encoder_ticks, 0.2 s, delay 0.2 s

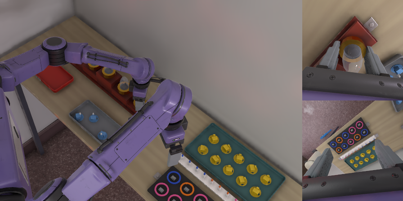R joints 152 22 41 67 10 -126 70, 519 -212 415, 0 0 -100, 0 100 0, 94. L joints 78 34 102 74 -64 -113 -134, 601 198 54, 0 0 -100, -50 -87 0, 55. Torso joints 734. Base. Camera 260 -685 1323, 24 55 -80, 94 -35 5
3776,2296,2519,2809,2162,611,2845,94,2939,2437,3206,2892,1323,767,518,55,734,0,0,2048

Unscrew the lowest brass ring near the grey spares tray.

3777,2298,2519,2813,2159,614,2844,94,2967,2442,3163,2893,1339,794,865,45,735,0,0,2048
